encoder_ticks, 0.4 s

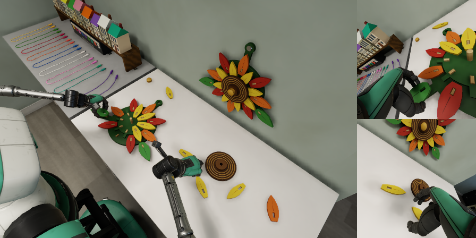R joints 86 60 -85 124 44 -80 81, 504 -187 74, 1 2 -100, 97 -24 0, 51, tips 15 13 124, 24 80 125, 6 80 125, -10 40 66, -22 40 59. L joints 37 96 -43 134 44 -65 80, 427 363 53, -1 2 -100, -90 -44 0, 45, tips 15 -15 124, 24 -74 125, 6 -75 125, -10 -43 56, -22 -42 51. Torso joints 206. Base. Camera 246 -397 855, 43 44 -79, 71 -70 0
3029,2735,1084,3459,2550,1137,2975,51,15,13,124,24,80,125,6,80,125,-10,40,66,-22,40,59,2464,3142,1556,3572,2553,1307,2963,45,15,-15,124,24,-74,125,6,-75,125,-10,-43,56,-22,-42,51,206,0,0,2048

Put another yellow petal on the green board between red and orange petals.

2996,2793,1093,3419,2530,1145,3010,52,15,14,124,24,80,125,6,80,125,-10,40,66,-21,40,59,2464,3141,1556,3571,2553,1308,2962,30,15,-28,122,24,-68,124,6,-68,123,-10,-43,56,-22,-42,51,206,0,0,2048
